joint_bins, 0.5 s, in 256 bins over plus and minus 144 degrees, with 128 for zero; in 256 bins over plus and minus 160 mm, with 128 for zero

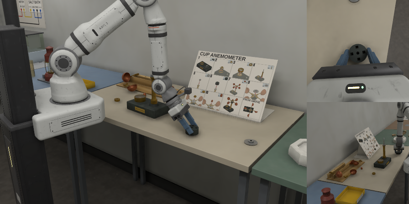R joints 34 47 129 -149 34 -4, 444 -330 27, 29 -53 -80, -88 -48 0, 55. Torso joints 606. Base. Camera -444 -1187 594, 58 74 -34, 78 -63 -2

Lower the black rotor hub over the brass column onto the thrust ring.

116 116 134 154 131 118 106 128 128 128 128
